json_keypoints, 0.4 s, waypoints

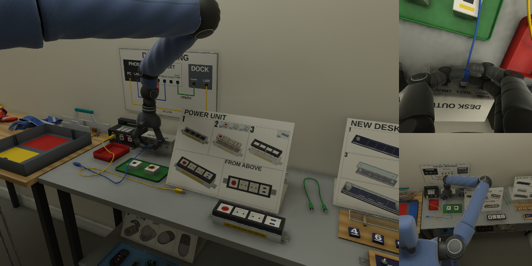R 769 -152 38, -3 10 -99, -13 99 10, 6, tips 0 -14 158, 15 14 159, -15 15 160. Base. Camera -197 -862 593, 84 39 -38, 42 -91 0
{"arm": {"points": [772.8, -163.8, 157.0, 771.1, -164.9, 36.3, 767.7, -139.1, 39.0], "thumb": [0.0, -14.2, 157.7], "index": [15.2, 13.8, 159.3], "middle": [-15.2, 15.0, 159.9]}, "base": [0.0, 0.0, 0.000]}

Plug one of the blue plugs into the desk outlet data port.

{"arm": {"points": [773.0, -166.1, 156.9, 770.8, -162.9, 36.6, 768.2, -143.2, 38.8], "thumb": [0.0, -2.9, 151.3], "index": [15.2, 4.9, 154.6], "middle": [-15.2, 3.0, 153.9]}}
